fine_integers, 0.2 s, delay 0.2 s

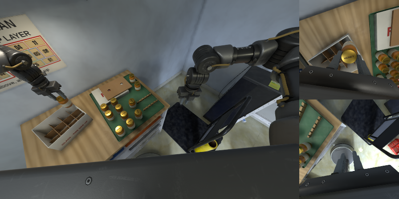R 440 -239 222, 0 0 -100, 0 -100 0, 22. L 546 540 208, 0 0 -100, 15 -99 0, 45. Base. Head -5 55. Camera 122 -5 728, 57 -5 -82, -8 -100 0
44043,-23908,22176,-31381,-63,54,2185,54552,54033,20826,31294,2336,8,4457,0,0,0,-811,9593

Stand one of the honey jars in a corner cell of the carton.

44038,-23969,22159,-31379,-62,55,2185,54223,55606,20982,31326,2340,42,3385,11,-1,0,-813,9592
